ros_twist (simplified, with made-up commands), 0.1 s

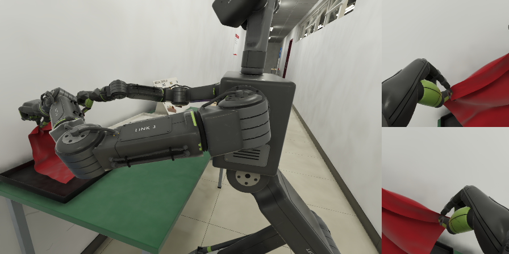R 730 -139 971, 51 9 -85, 86 -11 50, 0, tips 16 39 123, 16 54 124, 7 45 63, -10 43 56, -22 42 51. L 744 44 970, 46 -21 -86, -86 12 -49, 0, tips 16 -39 123, 17 -54 124, 7 -45 63, -10 -43 56, -22 -42 51. Base. Camera 71 618 1235, 18 -93 -33, -98 -21 6

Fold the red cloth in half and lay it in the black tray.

right_twist: {linear: {x: 0.149, y: -0.019, z: 0.002}, angular: {x: -0.11, y: -0.24, z: 0.00}}
right_gripper: {position: 0.000}
right_thumb: {thumb_x: 0.000, thumb_y: 0.000, thumb_z: 0.000}
right_index: {index_x: 0.000, index_y: 0.000, index_z: 0.000}
right_middle: {middle_x: 0.000, middle_y: 0.000, middle_z: 0.000}
right_ring: {ring_x: 0.000, ring_y: 0.000, ring_z: 0.000}
right_little: {little_x: 0.000, little_y: 0.000, little_z: 0.000}
left_twist: {linear: {x: 0.147, y: -0.012, z: -0.009}, angular: {x: 0.00, y: -0.24, z: 0.00}}
left_gripper: {position: 0.000}
left_thumb: {thumb_x: 0.000, thumb_y: 0.000, thumb_z: 0.000}
left_index: {index_x: 0.000, index_y: 0.000, index_z: 0.000}
left_middle: {middle_x: 0.000, middle_y: 0.000, middle_z: 0.000}
left_ring: {ring_x: 0.000, ring_y: 0.000, ring_z: 0.000}
left_little: {little_x: 0.000, little_y: 0.000, little_z: 0.000}
cmd_vel: {linear: {x: 0.000, y: 0.000}, angular: {z: 0.00}}
